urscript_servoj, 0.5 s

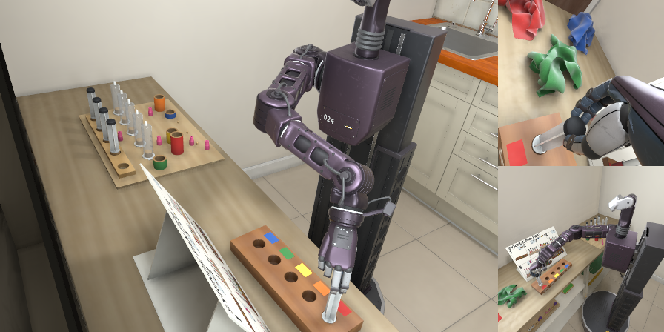R joints 89 -18 -95 65 59 -65 64, 497 273 143, -1 1 -100, 89 46 0, 20, tips 13 22 105, 20 55 105, 5 56 105, -9 36 47, -18 35 42. Torso joints 639. Base. Camera 1028 490 765, -62 -55 -56, -69 72 6
servoj([1.5527, -0.3110, -1.6601, 1.1328, 1.0211, -1.1394, 1.1225])
rq_move(190)
set_thumb([0.013, 0.022, 0.105])
set_index([0.020, 0.055, 0.105])
set_middle([0.005, 0.056, 0.105])
set_ring([-0.009, 0.036, 0.047])
set_little([-0.018, 0.035, 0.042])
set_torso([0.639])
set_base([0.000, 0.000, 0.0000])

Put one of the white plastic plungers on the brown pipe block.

servoj([1.5256, -0.3111, -1.6343, 1.1285, 0.9881, -1.1538, 1.1087])
rq_move(233)
set_thumb([0.012, 0.022, 0.105])
set_index([0.020, 0.054, 0.105])
set_middle([0.005, 0.055, 0.105])
set_ring([-0.009, 0.036, 0.046])
set_torso([0.641])
